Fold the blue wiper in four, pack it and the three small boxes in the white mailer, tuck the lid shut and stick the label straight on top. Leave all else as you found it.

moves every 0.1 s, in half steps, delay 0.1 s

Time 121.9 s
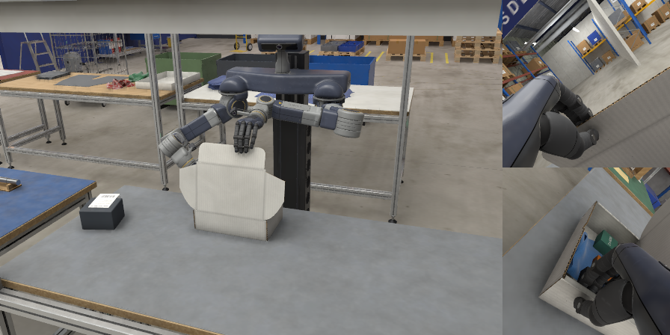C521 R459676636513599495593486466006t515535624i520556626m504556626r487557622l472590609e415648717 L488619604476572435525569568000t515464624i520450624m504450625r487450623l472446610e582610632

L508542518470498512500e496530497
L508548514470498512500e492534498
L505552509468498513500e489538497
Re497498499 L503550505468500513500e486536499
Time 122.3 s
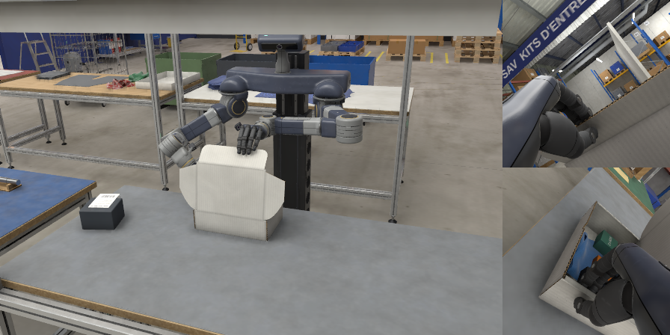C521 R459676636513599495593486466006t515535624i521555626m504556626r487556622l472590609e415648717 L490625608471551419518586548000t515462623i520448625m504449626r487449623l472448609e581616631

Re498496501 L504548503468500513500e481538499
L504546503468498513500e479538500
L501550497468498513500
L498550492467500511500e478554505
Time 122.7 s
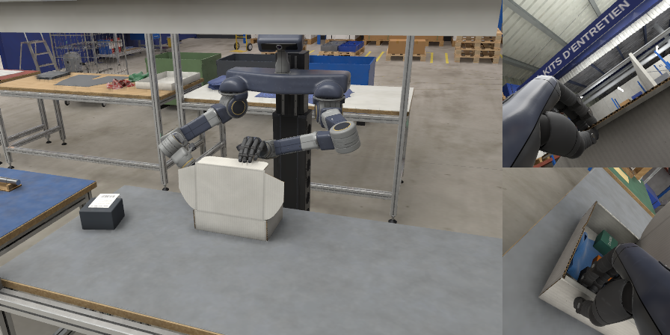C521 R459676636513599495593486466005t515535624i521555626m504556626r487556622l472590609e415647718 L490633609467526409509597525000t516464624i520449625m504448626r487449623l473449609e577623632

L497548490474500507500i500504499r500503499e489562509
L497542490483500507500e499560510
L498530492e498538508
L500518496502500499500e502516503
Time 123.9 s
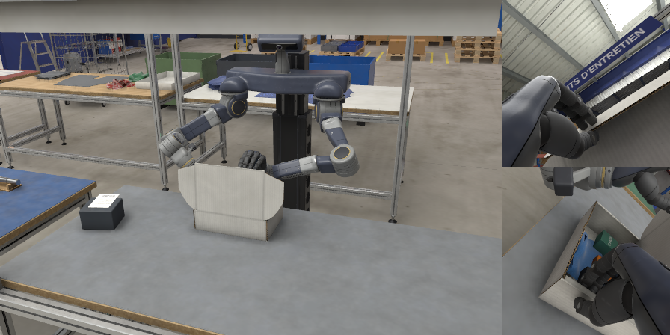C521 R459676636513599495593486466005t515535624i521555626m504556626r487556622l472590609e415648717 L489639608466505406502600504006t515466625i521446626m503443628r486447624l473449609e583648638

Le522580547
Le515576551
Le511574556
Le505570562
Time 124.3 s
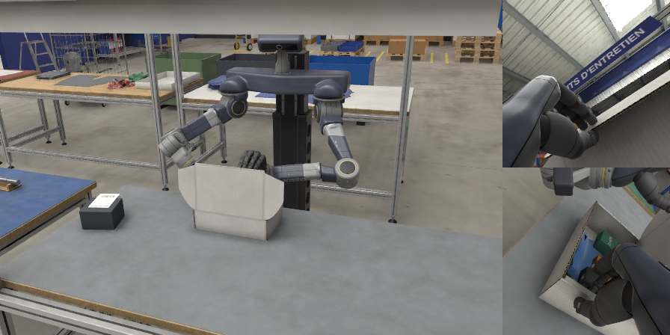C521 R459676636513599495593486466005t515535624i521555626m504556626r487556622l472590609e415648717 L489639608466505406502600504006t515466625i521446626m503443628r486447624l473449609e586664649

Le499566564
Lt500488496m502512495e494562567
Le490558568
Le485550568
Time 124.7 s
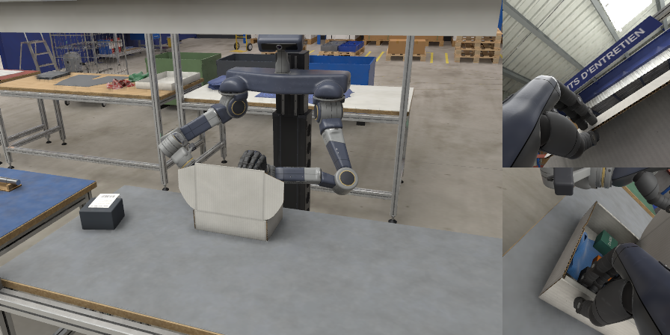C521 R459676636513599495593486466005t515535624i521555626m504556626r487556622l472590609e415648717 L490639608466505406502600504006t515466624i521446626m504444628r486447624l473449609e585677662

Le482544565
Le479538565
Le477534561
L498514497504502500500e477528557
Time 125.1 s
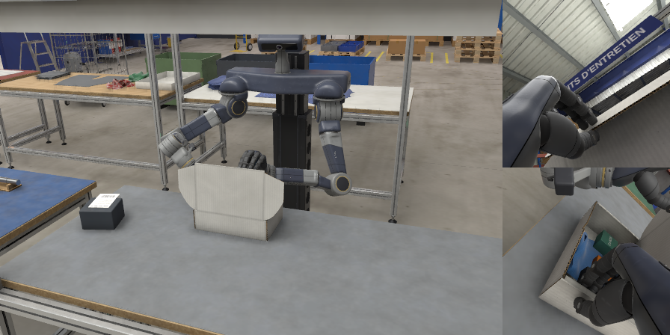C521 R459676636513599495593486466005t515535624i521555626m504556626r487556622l472590609e415648717 L490639608466505406502600504006t516466624i521446626m505444628r486447624l473449609e581685676

Rt501505499i500496499m500498499r500499500 L499514498t500494498i500504498m500507497r501503499e481520547
R501496502t500501500i500499500m500499500r500499500 L499512498t500499500i500501500m500501500r500501500e488510532
R501494502t500499500i500501500m500501500r500501500l500501500 L500510500t500501500i500499500m500499500r500499500l500499500e494506517
R500492500t500498500i500503500m500503500r500503500l500503499 L501508502t500502500i500498500m500497500r500497500l500497500
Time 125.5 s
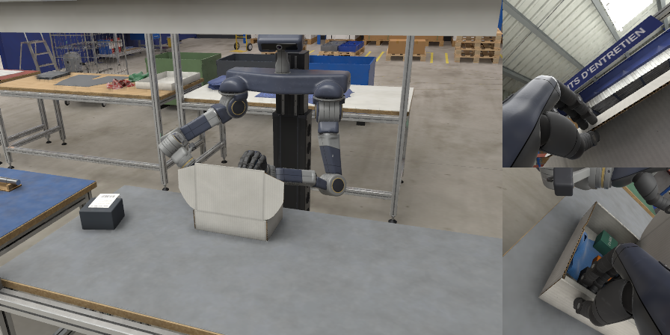C521 R459676636513599495593486466009t515534625i521557626m503557626r487558622l472590609e414647717 L490639608466506406502600505009t516467625i521443627m504442628r486445625l473448609e578688683

R501490502t500496499i500504499m500504499r500504500l500504499 L502504503t500504499i500497499m500497499r500497499l500495500
R501490502t500493500i500511500m500509500r500507500l501504498 L502500503t500507500i500492499m501492498r501494499l498490500
R503484501t500487500i500514500m500514500r500511500l501507497 L503500505t500514500i500486498m500481499r501478498l500483500
R503474501t500491501i500511500l501506497 L505498509t500509500i499483498m500484497r500481496l499486501
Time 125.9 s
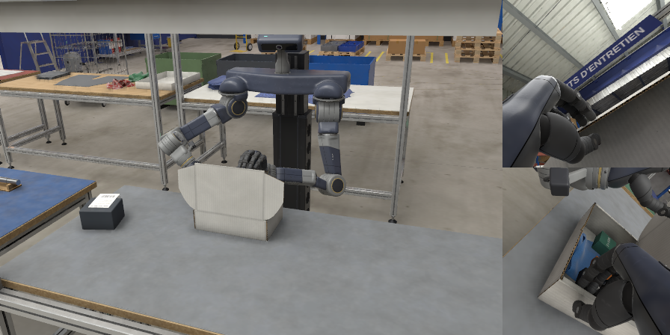C521 R458673636513599495593486466026t515526624i521567626m503567626r487565622l472594608e414646717 L490639608465506406502600506027t515474624i521433626m505432627r486434624l472437609e578689684

R498462501501504497500t500495500r500504499l500503499 L514496513505500502500t500504500i499487498m499494498r502487496l500489500
R491452500502512492500m501501500r500504499l500501500e490480503 L535492517512502505500m499502499r502499499l500494500
R482454501504522486500l500498501 L552492515517504506500i500502501m500504500r501504501l500496500
R478464501506528483500l500497501 L559494508521506509500i500506502m500504500l500498500
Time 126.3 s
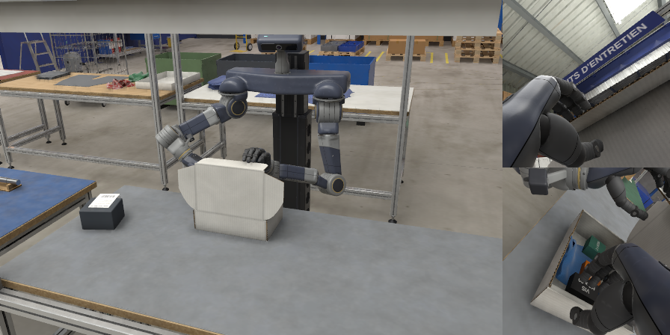C521 R456664636518598495589481457036t515522624i521573626m504572626r487572621l472596606e412643718 L496638611464513408500599514041t515479624i521422624m504424625r488424621l472425609e580691692

R476474502507530480500l500496502 L560494501523506512500m500504500
R475480500507530480500l500496501 L558496493523506512500m500504500r500502500l500501500
R474480499505530481500l500497501 L553496489525506511500
R475480500505530481500l500496501 L550494483525506511500m500504499
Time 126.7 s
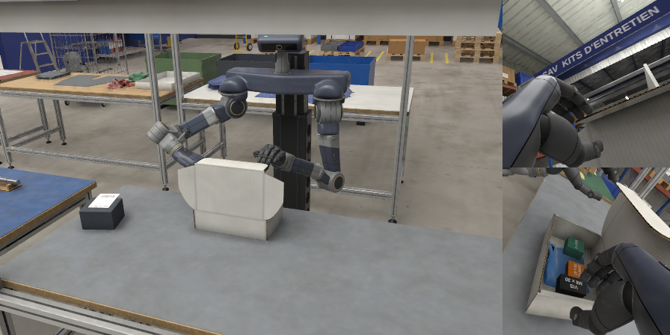C521 R451659636532595494573472438036t515522624i521573626m504572626r487573621l472590609e411646724 L508637610458526413492594532036t515479624i520427626m504428626r488427621l472425609e580692703

R476478502505530481500l500495501 L547492481523506512500m500501500
R476478502508530482500l500494500e495504528 L544492480523506512500m500499500
R477478499506530483500e495502528 L544492480525506511500
R477480499505530481500l500495500e499506526 L546494479525506511500m500499500
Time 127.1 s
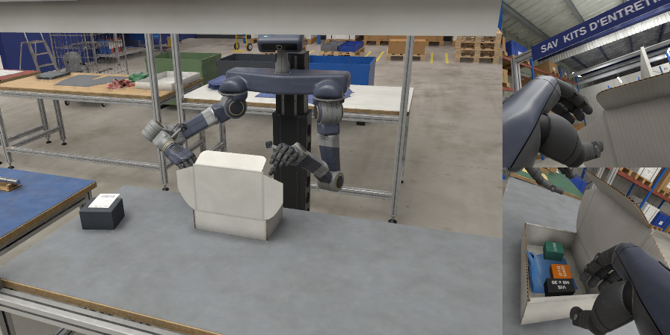C521 R446654636543590490552466422036t515522624i521573626m504572626r487573621l472583609e411648730 L517636606451537421486586549036t515479624i520427626m504428625r488427621l472425609e581692702

R478482498505530481500l500494500 L544494480525506511500
R479482496505530481500l500493500 L542494481525506511500
R481482495507532480500l500495500 L543494478525508511500
R480482493507532480500 L543496478525508511500
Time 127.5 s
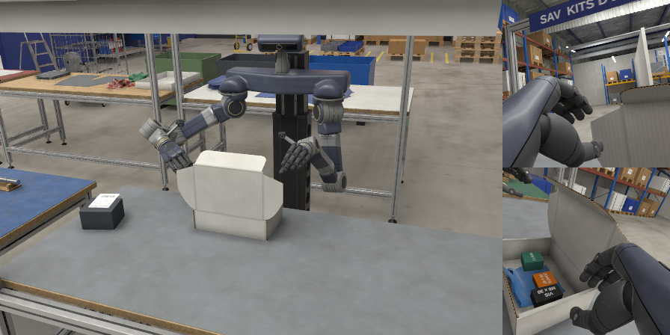C521 R441650634554583483527464410036t515522624i521573626m504572626r487573621l472576609e411650736 L526635601444546431482574564036t516479624i520427626m504428625r488427621l472425609e584690694

R482482492506530483500 L538496479524506510500
R482484489506530483500 L534496479524506510500e534482446
R486486487505530481500 L529498477525506511500
R485486485505530481500e497498515 L523498476525506511500
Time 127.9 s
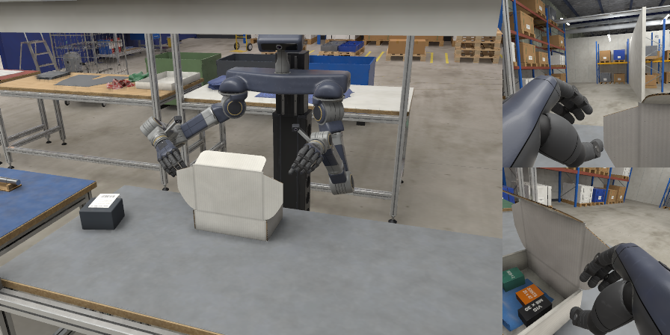C521 R437647631560576474500467406036t515522624i521573626m504572626r487573621l472575609e411651739 L533635597437553443480560578036t516479624i520427626m504428625r488427621l472425609e591687683

R487486484505530481500e496492514 L516498475525506511500
R488488484505530481500 L510500474525506511500
R489488481505532481500 L503502473522506511500
R490490478505532481500 L499504473522506511500
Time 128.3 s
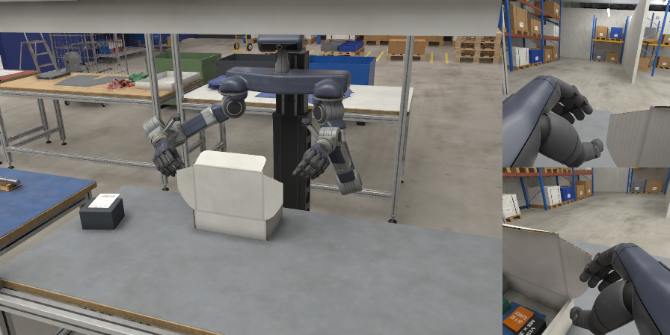C521 R434644627563568462474473407036t515521624i521573626m504572626r487573621l472575609e410650741 L535636591430556457480543588036t516479624i520427626m504428625r488427621l472425609e595682674

R490488478505530481500 L496504472525506511500
R491488480507530480500 L493504472525506511500
R491490480507530480500 L489504472524506510500
R490488478505530481500e490478494 L487504473522506511500
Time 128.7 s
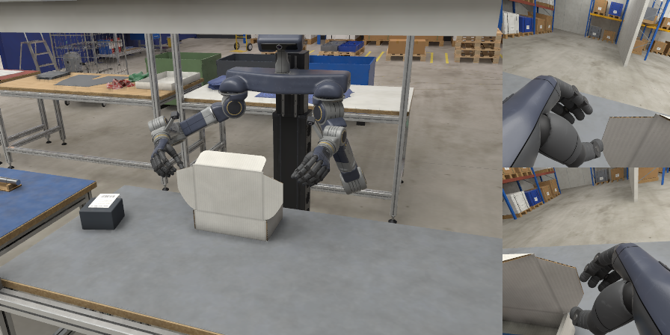C521 R431641621563561451450484415036t515521624i521573626m504572626r487573621l472575609e409647741 L533637585423557471482524595036t516479624i520427626m504428625r488427621l472425609e597676665

R492488477505530481500 L487504473523506512500
R493488479505532481500 L487506473525506511500
R492490482506530483500 L490506474522504511500
R494492485506522485500 L491506480516504507500
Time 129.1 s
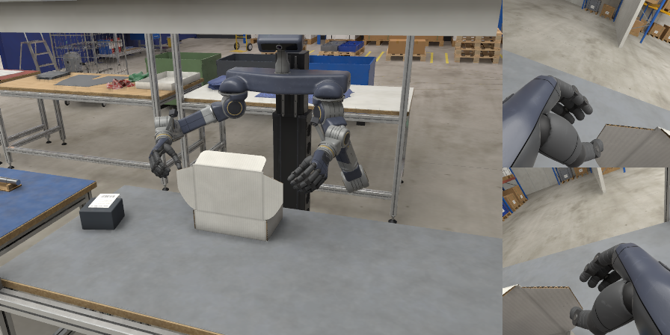C521 R429639616558555440430495428036t515521624i521573626m504572626r487573621l472575609e408643738 L529638579417554484485505599036t516479624i520427626m504428625r488427621l472425609e596671658

R497492490504514491500 L495502487512502505500
R498496497502508495500
hold
hold
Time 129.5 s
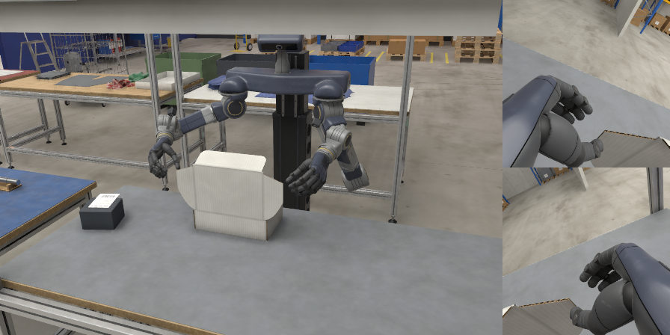C521 R428638614557553437425500433036t515521624i521573626m504572626r487573621l472575609e408643736 L529638577416553488486500599036t516479624i520427626m504428625r488427621l472425609e596669656

hold
R515506494t500505500i500494500m500494500r500495500l500495500 L486506503t499495500i501506500m500505500r500505500l500505500
R527512487 L472514507e494504501
R534514483i500493500m500494500r500495500l500495500 L465514511t500495500i500507500m500505500r500505500l500505500
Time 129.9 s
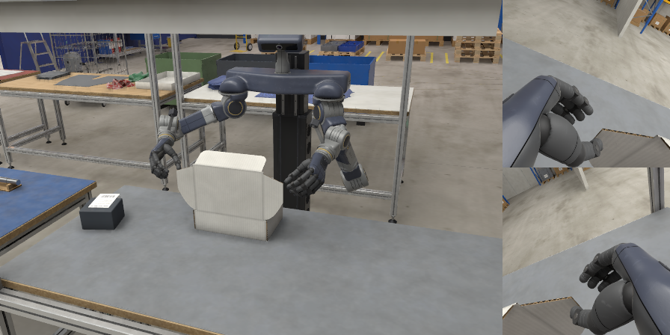C521 R431640612557553437425500433028t515525624i521568626m504568626r487569621l472571609e408644734 L525640578416553488486500599028t515475624i521432626m504432625r488431621l472429609e595670657

R535510485t500504500i500493500m500494500r500495500l500495500 L466510512t500495500i500506500m500505500r500505500l500505500
R529506491t500504500i500493500m500494500r500495500l500495500e503500485 L472506511t500495500i500506500m500505500r500505500l500505500
R520504495t500504500i500493499m500494499r500495500l500494500 L483502510t500495500i500507500m500505500r500505500l500506500
R511500499t500504500i500493499m500494499r500495500l500494500 L492500507t500496500i500507500m500505500r500505500l500506500
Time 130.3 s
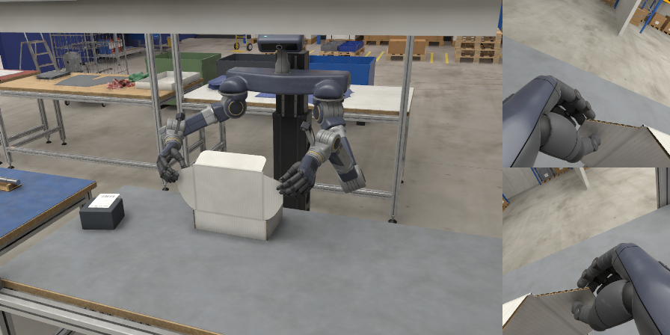C521 R437641610557553437425500433016t515529624i521560626m504561626r487563621l472565609e409644731 L519642580416553488486500599016t515469625i521439626m504438626r488437622l472435609e593671657

Rt500504500i500494500m500495500r500495500l501494500 L497500504t500495500i500507500m500505500r500505500l500506500
Rt500505500i500496500m500496500r500495500l501494500 Lt500495500i500507500m500506500r500499500l500506500
Rt500505500i500495500m500495500r500499500l500494500 Lt500495500i500506499m500506500r500498500l500506500
Rt500500499m500495500l500494500 Lt500501500m500506500l500506500
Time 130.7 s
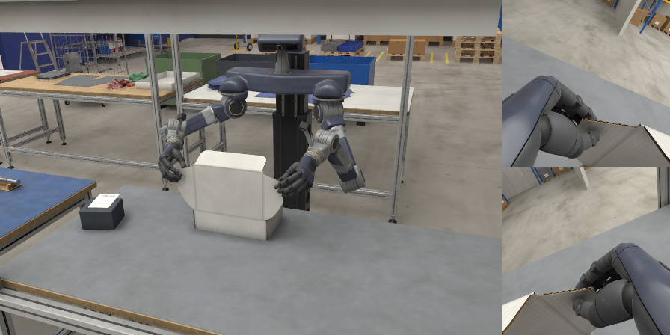C521 R437642610557553437425500433005t515533625i521553626m504554626r487560622l472556610e409644731 L519642580416553488486500599003t515464625i521448626m504444626r488438622l472444610e592671657

Rt500504499i500499500m500500499r500498499l500494500 Lt500495499i500504499m500501499r500501500l500507500
Rt501511497i500497498m500499499 Lt501488496i499505498m500502498
Rt502517495i500494497m500498498 Lt502482493i499509496m500503497r500502499
Rt502517494i500494497m500496498r501497499 Li499510496r500502499
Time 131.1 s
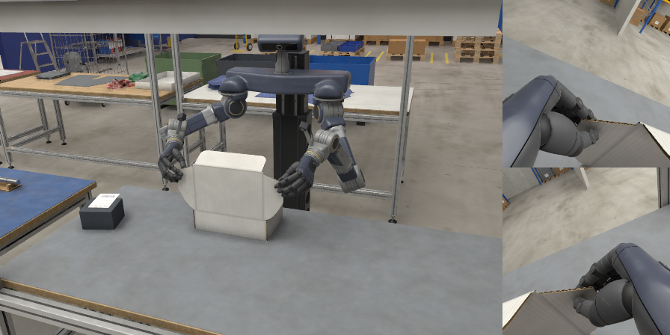C521 R438642610557553437426500433001t515536624i521550624m504554625r487559622l472551610e409644731 L519642580416553488486500599000t515462624i521449625m504445625r488439622l472450610e592671657

R500498504i499493497m500494497l500499500 Lt502484494i499511496m500505497l500501500
R508500510501506502500 L501500511499494498500
R514500517504512503500 L501500522501486497500
R524500523505520504500 L496500534502480495500m501504499
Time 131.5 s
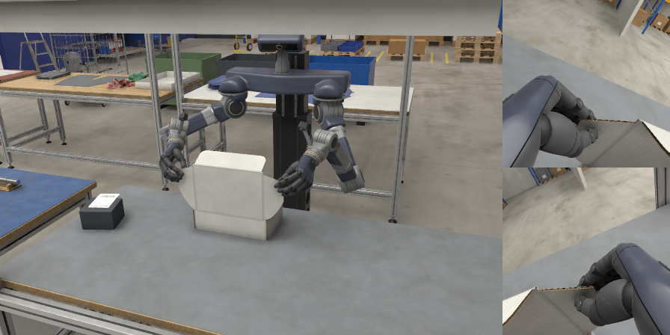C521 R439642611553554435423500437000t515537624i520550624m504554625r488559622l472550610e410645731 L519642582417554484481500598000t515462624i522450626m504445625r487440621l472451610e592672658

R532500524507528505500r500497499 L492498539502474492500
R539498521506530503500e506494462 L484498541502470492500
R546498520506530503500 L476498543502470492500t503486495i498512495m500506497
R550498516506530503500t502512496i500491496 L470498544502470495500
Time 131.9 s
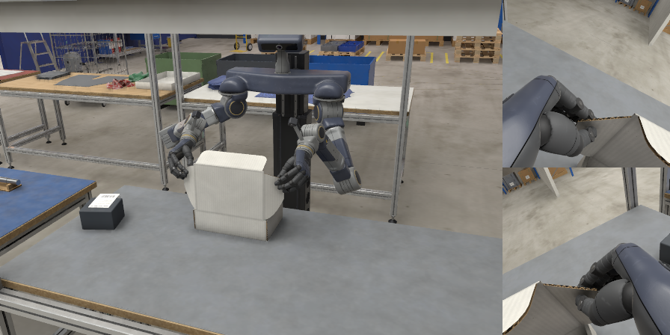C521 R444642616536559428410500456000t515539623i520552625m504554625r488557621l472550610e411645725 L518642589426559468459500591000t515460623i522448626m504445625r488440621l472451610e587673658

R551498508505530502500 L465498540502470495500
R550498499503530501500 L461500533503472496500t502488496i498513495m500503499e456480474
R550498495503528501500i499490496m500498499 L460500527501474497500
R544498493502520499500 L464500522502480499500t501486495m500499501
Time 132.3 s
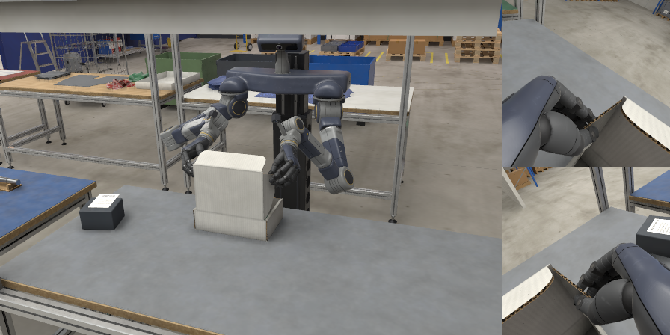C521 R451642617517562423402500479000t517538624i521554626m504551624r488556621l472550610e416642709 L513642594437561452439500579000t516461624i520445627m504448624r488440621l472451610e578670653

R537500493500512500500e526486451 L467502519502486499500
R529500495500504500500t497511496
L483504507t498488495i500518493m500501499
hold
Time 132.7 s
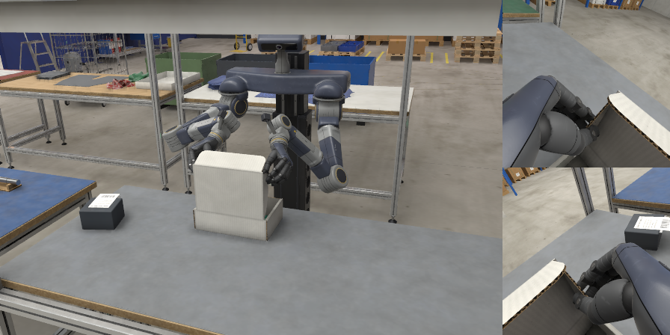C521 R454641616510561422401499487001t518539623i521558627m504553625r488556621l472550610e420640702 L510642596442561447432500574001t518460624i521442628m504446625r488440621l472451610e573668652

Rt495510497
L489502504t496489496i498520493
hold
hold
Rt494509496i499483494
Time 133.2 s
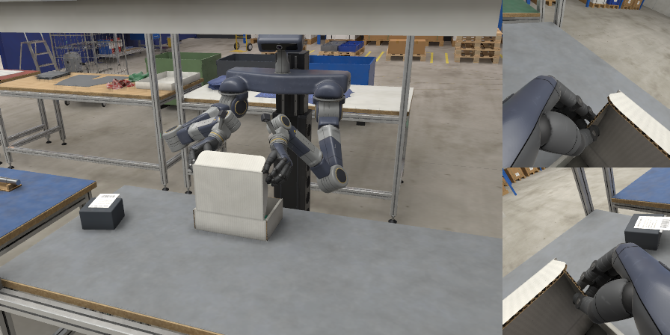C521 R454641616510562422401499487002t518539624i521559627m504553625r488556621l472550610e420640702 L510642596442562447432500574001t518461624i521442628m504447624r488440621l472451610e573668651

R513504499 L490504508t495490496i499519493m500500501
R517508506497494499500t493506497i499485494m501498499 L493508516499506503500t494492497i499518494m500499501
R521514518495494498500t494506498i499485495 L497514527496506505500t494494498i499517494m500501499
R526520529492494498500t495505498i499486495m501499500r500501500 L501522538494506506500t495494498i498516495
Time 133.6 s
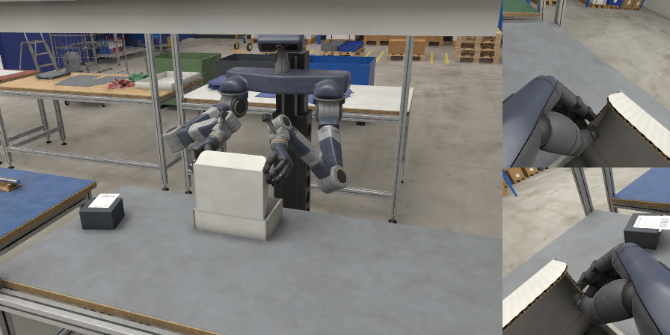C521 R455642618510560420401499487003t516538624i521558627m504553625r488556621l472550610e420642704 L511643598441560446432500574002t517462624i522442628m504447625r488440621l472451610e574670654

R527528535490494499500i499487496e494526526 L504528544495506507500t496494498
R525534536487494498500t497506498m499500500 L506534543492506511500
R526538534486494496500t498506498 L505540541491506512500t498493498i499515495r500499500
R524542530486494496500t499506498i499488496m500499499 L503544537492504511500t499493498e530548579
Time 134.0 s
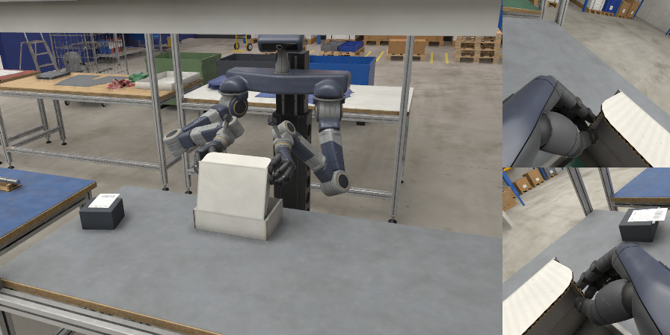C521 R458648626511551415401499487005t514536624i522558627m504553625r488557621l472550610e419649711 L514648606437551442433501574004t514464625i521443627m504448624r488440621l472451610e579680666

R520546528486494496500 L502546536492504511500e528544587
R518550524486492496500t501506499e508552555 L501550531492506511500
R515550523489492497500r500501500e516562565 L502550529492508511500t501490497
R512548521489492497500e518558573 L502548524494510510500
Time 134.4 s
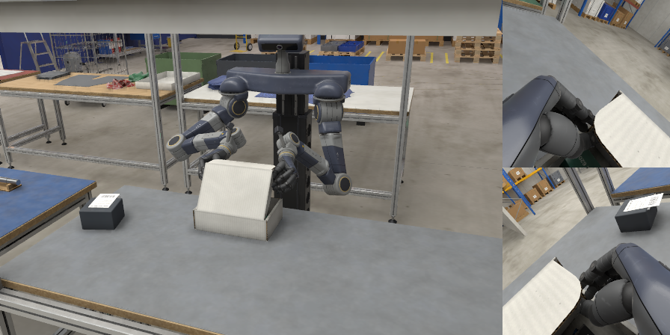C521 R460657633513541410401499486006t514534625i522558627m504552624r488557621l472550610e420660722 L516657612432541439433500574006t513467625i521446627m504448624r488440621l472451610e584690689

R506546519489492497500e517548575 L505544520493510508500t502488497
R500536516495492498500e509532566 L509534511496508505500
R492524511497494499500e505516550 L510522506499506503500e471494583
R496512505e502504529 L506512503e486494540
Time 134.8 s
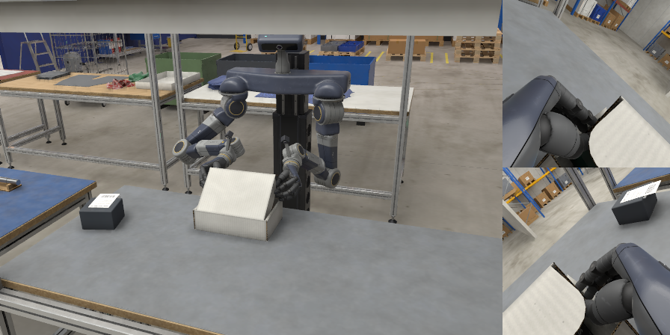C521 R459663636516535408402499482004t513535625i522555626m504552624r488558621l472550610e423667736 L519664614428536440436500577004t512467625i521448626m504448624r488440621l472451610e577691717

Rt502507498m500499500r500501501 Le496498514
L499504503500502500500
L497502502
Lt504489497i500509497
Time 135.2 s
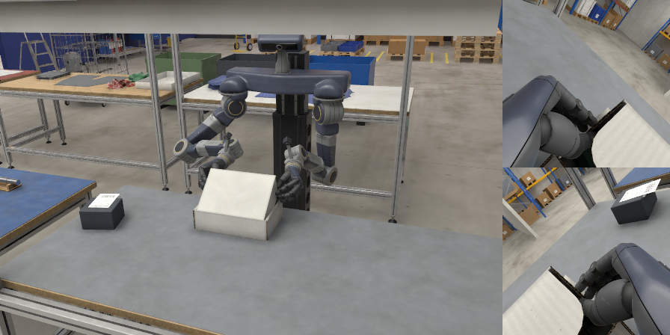C521 R459664636516535408402500482003t513535624i522555626m504552624r488559622l472550610e423667737 L519664614428535440436500577004t512466625i521448626m504448624r488440621l472451610e576691719

Rt503507498r500499500
hold
Re519522514
Re542544527
Re554552532
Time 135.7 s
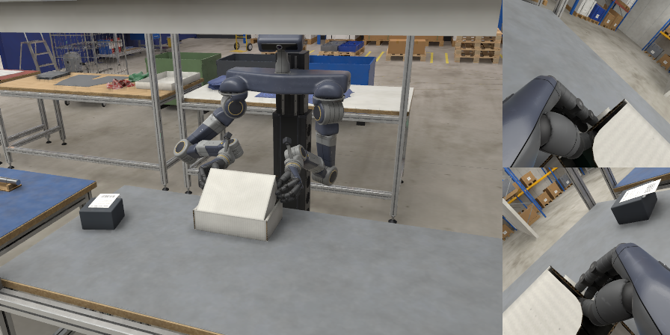C521 R459664636517535408402500482003t514535624i522555626m504552624r488558622l472550610e427672740 L519664614428535440436500577004t514466625i522448626m504448624r488440621l472451610e576691719

Re558548530
Re561544528
Re565542526
Re566538523 Lt504489497
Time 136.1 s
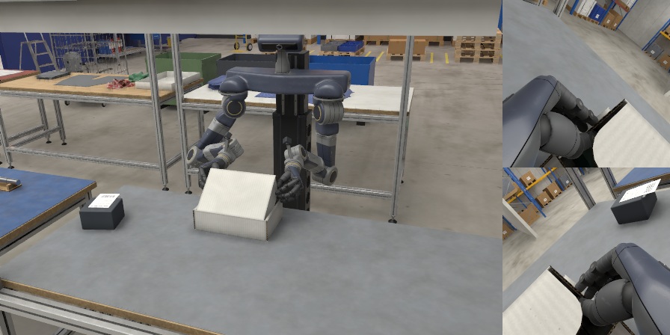C521 R459664636516535408402500482003t515536624i522555626m504553624r488558622l472550610e440682746 L519664614428535440436500577004t514466625i522448626m504448624r488440621l472451610e576691719

R505502502t502506498i499492497r500499500e567534522
Rt501503500i499496499m500499500e552522515
R505500502t500499500i500501500m500501500r500501500
R504500503t500498500i500501500m500502500r500503500l500502500
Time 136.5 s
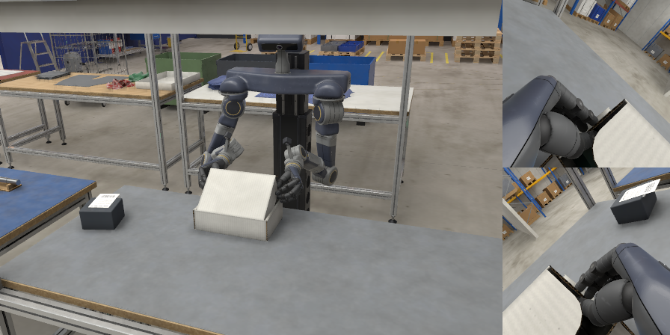C521 R459664636517535408402500482005t515535625i522556626m504553625r488558622l472550610e450687749 L519664614428535440436500577003t514466625i522448626m504448624r488440621l472451610e576691719

R503500505t500497500i500502500m500503500r500504500l500504500
R501498506t500496500i500503500m500504500r500505500l500505500
R499498507t500492500i500512500m500510500r500508500l500511500
R499494514t500485500i500518499m500517501r500513500l500520500
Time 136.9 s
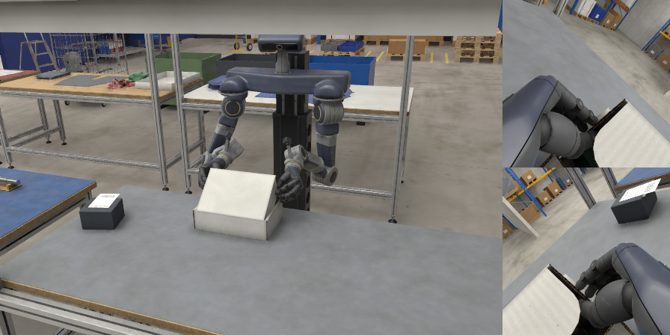C521 R459664637517536408402500481012t515531625i522559627m504557625r488563622l472555609e449686750 L519664614428535440436500577003t514466625i522448626m504448624r488440621l472451610e576691719

R498490524t500479500i499519499m500519501r500518500l500525500
R482480529502494503500i499516499m500519500l501519500
R463464528508488510500r500510500l501513499
R451454518512482516500l500507499
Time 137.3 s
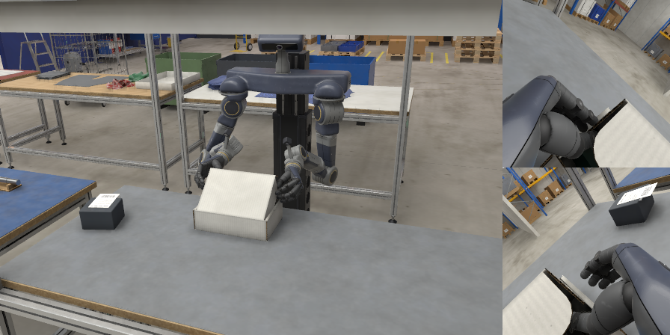C521 R457661642519537409402498479055t515511625i521582626m504580625r488581622l472582610e442682754 L519664614428535440436500577003t515466625i522448626m504448624r488440621l472451610e576691719

R447450507514476522500
R459450500515474523500m500501500e406426500
R476450498514474522500e411418492
R492454498513474523500e423414490
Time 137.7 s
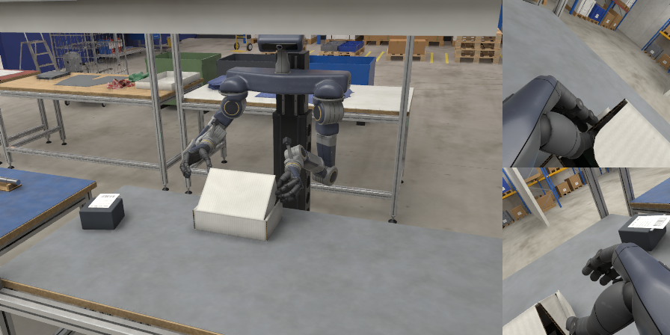C521 R447651644527551418409486461060t515509625i521584625m504584625r488584622l472587609e423667755 L519664614428535440436500577003t515466625i522448626m504448624r488440621l472451610e576691719

R506456499513474523500
R513456499514476522500
R517458497515476523500
R519460496515474523500
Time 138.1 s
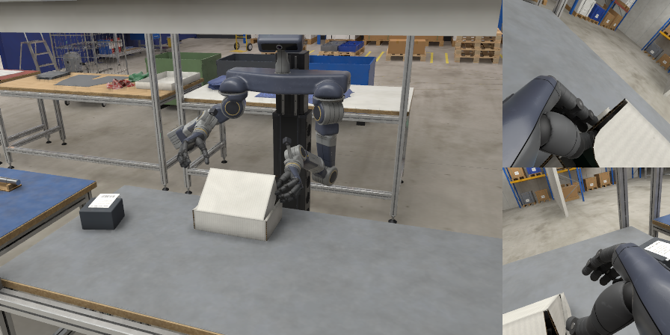C521 R448641643532564430422477443060t515509625i521584625m504584625r488585622l472587609e410648751 L519664614428535440436500577003t515466625i522448626m504448624r488440621l472451610e576691719

R521460497514474522500
R523460496513474523500e476414477
R527462494513474523500
R532468491514474522500 L499502503
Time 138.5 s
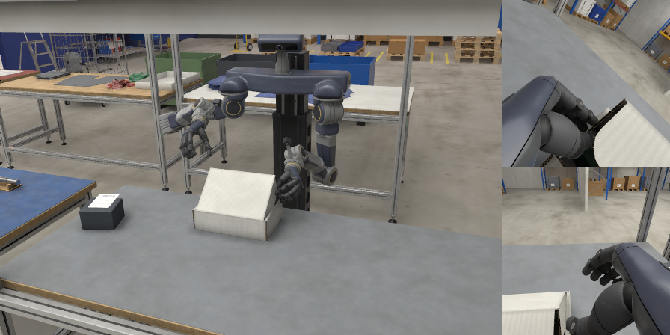C521 R453633643532577444439471426060t515509625i521584625m504584625r488585622l472587609e404630745 L519664614428535440436500577003t515466625i522448626m504448624r488440621l472451610e576691719

R537474488515476523500 Lt504489497
R546484484515476523500
R561498478514474522500
R573510471513474523500
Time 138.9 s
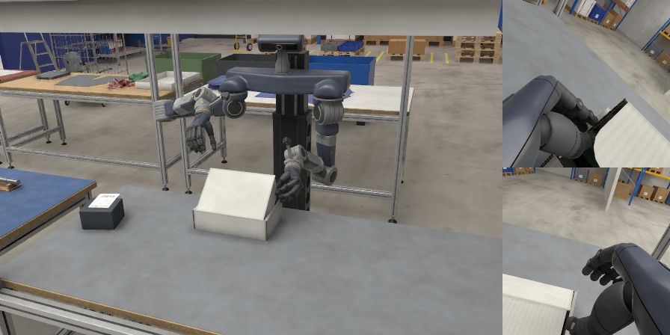C521 R461629640527588460460472413060t515509625i521584625m504584625r488585622l472587609e404617732 L519664615428535440436500577003t515466625i522447626m504448624r488440621l472451610e576691719

R580518467514474524500
R583520465515474523500
R584522467514476522500
R584524467513476523500
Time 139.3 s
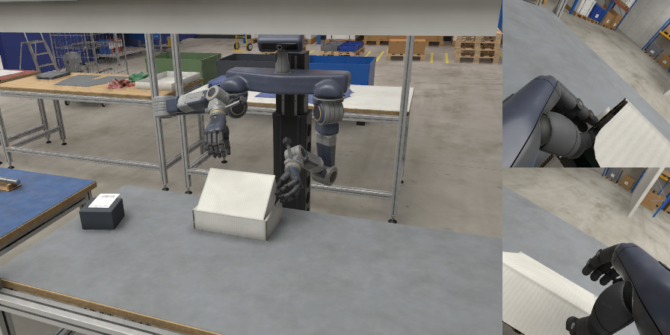C521 R481635632516596476486479403060t515509625i521584625m504584625r488585622l472587609e411608711 L519664614428535440436500577003t515466625i522448626m504448624r488440621l472451610e576691719

R584526467513474523500e559470412
R573530471512478518500e556478428
R557538479509484516500
R539540487506488510500
